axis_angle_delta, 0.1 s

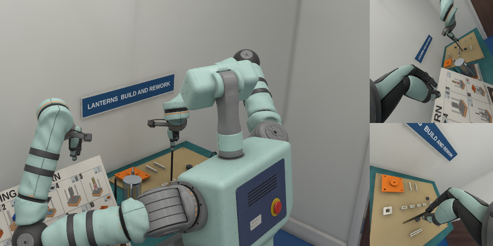R 429 -220 204, 1 -3 -100, 57 -82 3, 0, tips 13 30 105, 14 45 106, 6 37 57. L 426 200 324, 10 -14 -99, -58 80 -17, 9, tips 13 -29 105, 18 -50 105, 4 -50 106. Base. Camera -573 1013 957, 57 -73 -39, -78 -63 5

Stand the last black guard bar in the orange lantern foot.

right position: -1.0 5.1 -0.1; rotation: 0.00 0.01 1.00 7.5; thumb: 0.1 0.6 -0.2; index: 0.1 -0.6 -0.2; middle: 0.0 0.0 0.0
left position: 0.0 0.0 0.0; gripper: 0.8; index: 0.0 0.0 -0.1; middle: 0.0 0.0 0.0
base: 0.0 0.0 0.0
